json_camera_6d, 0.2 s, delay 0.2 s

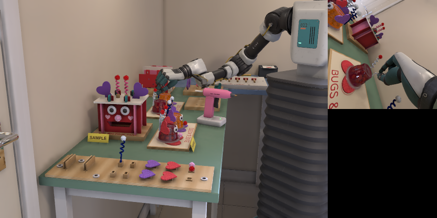R -27 -77 1548, -69 71 14, -51 -34 -79, 0, tips 14 37 124, 16 54 126, 6 45 63, -10 43 56, -22 41 51. Base. Camera 434, 0 -96 -27
{"arm": {"position": [-0.027, -0.077, 1.548], "rotation": [0.516, 0.612, -0.599, -0.512, -0.340, -0.789], "gripper": 0.000, "thumb": [0.014, 0.037, 0.124], "index": [0.016, 0.054, 0.126], "middle": [0.006, 0.045, 0.063], "ring": [-0.010, 0.043, 0.056], "little": [-0.022, 0.041, 0.051]}, "base": [0.000, 0.000, 0.000]}

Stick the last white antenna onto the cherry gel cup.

{"arm": {"position": [-0.027, -0.078, 1.548], "rotation": [0.516, 0.613, -0.599, -0.512, -0.340, -0.789], "gripper": 0.000, "thumb": [0.016, 0.049, 0.120], "index": [0.018, 0.042, 0.122], "middle": [0.006, 0.045, 0.063], "ring": [-0.010, 0.043, 0.056], "little": [-0.022, 0.041, 0.051]}, "base": [0.000, 0.000, 0.000]}
